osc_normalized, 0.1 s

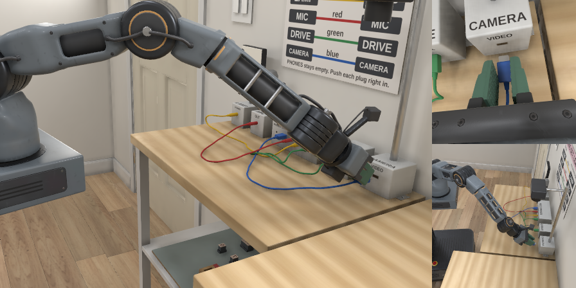R 623 -457 858, 78 -16 -60, -20 -98 0, 19. Base. Camera -178 -873 1207, 64 69 -33, 74 -67 3

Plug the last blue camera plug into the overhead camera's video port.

[0.005, -0.003, 0.002, 0.000, 0.000, 0.000, 1.00, 0.000, 0.000, 0.000]
